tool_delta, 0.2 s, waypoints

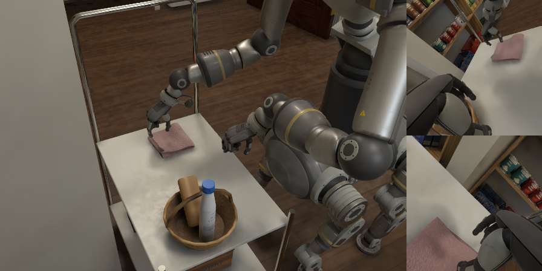R -139 859 1044, 3 100 2, -87 3 -49, 32, tips 13 9 104, 13 70 105, 6 36 62, -8 34 55, -18 33 50. L 108 760 842, 0 100 0, 99 0 -13, 31, tips 13 -9 104, 13 -69 105, 5 -36 62, -9 -34 55, -18 -32 50. Camera 1366, 1 64 77, 100 -2 0

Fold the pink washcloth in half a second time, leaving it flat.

R511489477499500501509t500493500i500507500m500500500r500500500l500500500 L500500500500500500501t501500500i500500500m500500500r500500500l501500499
